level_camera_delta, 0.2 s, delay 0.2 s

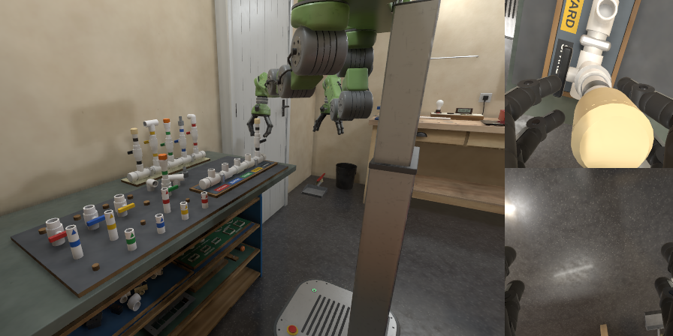R 416 253 1419, 0 100 0, -74 0 67, 126, tips 18 -74 147, 18 74 147, -18 74 147, -18 -74 147. L 31 243 1289, -9 99 -14, -94 -4 33, 49, tips 18 33 147, 18 -33 147, -18 -31 146, -18 31 146. Base. Camera 417, 0 31 95, 100 2 0

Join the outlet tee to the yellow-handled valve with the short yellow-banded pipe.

R500501500m500500500 L486473461500500500498t500499500i500501500m500500500r500500500 B500500500
